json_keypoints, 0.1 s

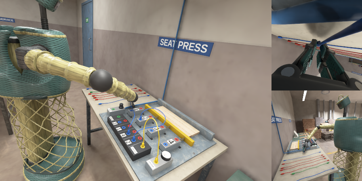R 725 142 52, -5 85 -52, -100 -6 0, 12. Base. Camera 688 -1067 649, 6 92 -38, 99 -1 12
{"arm": {"points": [731.2, 39.3, 114.5, 741.0, 142.6, 52.0, 708.8, 140.7, 52.1]}, "base": [0.0, 0.0, 0.000]}

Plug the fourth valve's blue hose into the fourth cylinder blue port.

{"arm": {"points": [734.3, 33.7, 148.5, 737.6, 135.7, 84.6, 717.7, 134.5, 84.7]}}
